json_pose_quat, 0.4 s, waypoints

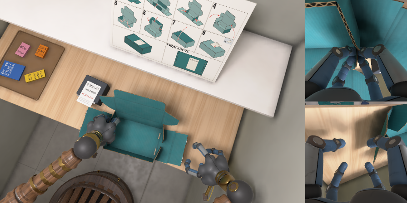R 628 -457 109, 27 40 -88, 63 61 47, 80, tips 0 -50 179, 50 0 179, 0 50 179, -50 0 179. L 634 -16 58, 47 3 -88, -65 69 -32, 7, tips 0 13 176, 11 -1 178, 0 -13 175, -10 1 179. Base. Camera 573 -261 1134, 21 8 -97, 35 -94 0
{"right": {"position": [0.628, -0.457, 0.109], "rotation": [0.052, 0.367, 0.896, 0.244], "gripper": 0.080, "thumb": [0.000, -0.050, 0.179], "index": [0.050, 0.000, 0.179], "middle": [0.000, 0.050, 0.179], "ring": [-0.050, 0.000, 0.179]}, "left": {"position": [0.634, -0.016, 0.058], "rotation": [0.227, -0.385, 0.890, -0.084], "gripper": 0.007, "thumb": [0.000, 0.013, 0.176], "index": [0.011, -0.001, 0.178], "middle": [0.000, -0.013, 0.175], "ring": [-0.010, 0.001, 0.179]}, "base": [0.000, 0.000, 0.000]}

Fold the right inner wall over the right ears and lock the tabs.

{"right": {"position": [0.613, -0.432, 0.097], "rotation": [0.061, 0.378, 0.880, 0.281], "gripper": 0.049, "thumb": [0.000, -0.032, 0.179], "index": [0.032, 0.000, 0.179], "middle": [0.000, 0.033, 0.179], "ring": [-0.034, 0.000, 0.179]}, "left": {"position": [0.630, -0.017, 0.053], "rotation": [0.226, -0.385, 0.891, -0.083], "gripper": 0.000, "thumb": [0.001, 0.003, 0.170], "index": [-0.005, 0.009, 0.168], "middle": [-0.005, -0.004, 0.170], "ring": [0.008, -0.008, 0.167]}}
